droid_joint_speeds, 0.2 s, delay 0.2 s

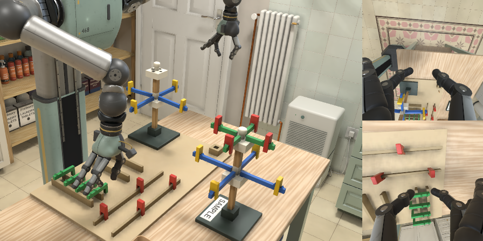R joints 108 46 -130 92 -68 6 -136, 549 -375 121, 0 -12 -99, 0 -99 12, 34, tips 0 -26 145, 23 102 129, 0 25 147, -23 100 132. L joints 138 60 -134 106 -84 21 -51, 478 403 296, 0 -1 -100, 100 0 0, 40, tips 0 30 145, 23 -101 130, 0 -28 147, -23 -100 131. Torso joints 824. Base. Camera 1214 -1026 795, -49 74 -46, 82 57 6

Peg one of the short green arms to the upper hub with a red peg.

[-0.07, 0.01, -0.03, -0.18, 0.11, 0.05, -0.19, 0.73, 0.000, 0.000, 0.000, 0.000, 0.000, 0.000, 0.000, 0.000, 0.000, 0.000, 0.000, 0.000, 0.00, 0.00, 0.00, 0.01, 0.00, 0.00, 0.01, 0.68, 0.000, 0.000, 0.000, 0.000, 0.000, 0.000, 0.000, 0.000, 0.000, 0.000, 0.000, 0.000, 0.000, 0.000, 0.000, 0.00]
